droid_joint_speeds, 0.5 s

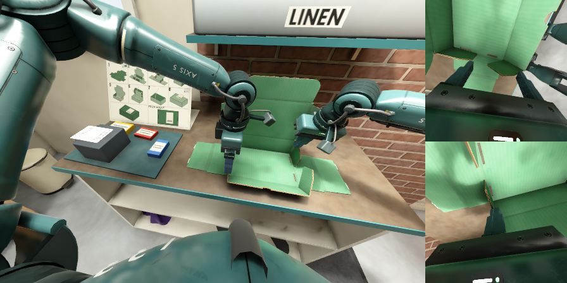R joints 104 53 -103 108 -95 70 -123, 509 -212 80, 34 10 -94, -1 100 10, 0. L joints 123 12 -119 102 -63 65 -14, 411 13 84, 6 0 -100, -100 1 -6, 95. Torso joints 292. Base. Head 10 42. Camera 111 15 407, 73 13 -67, 17 -99 0

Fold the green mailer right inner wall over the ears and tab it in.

[0.00, 0.00, 0.00, 0.00, 0.00, 0.00, 0.00, 1.00, -0.16, -0.05, 0.01, -0.37, 0.03, 0.13, -0.27, 0.16, 0.000, 0.000, 0.000, 0.000, 0.00, 0.00]
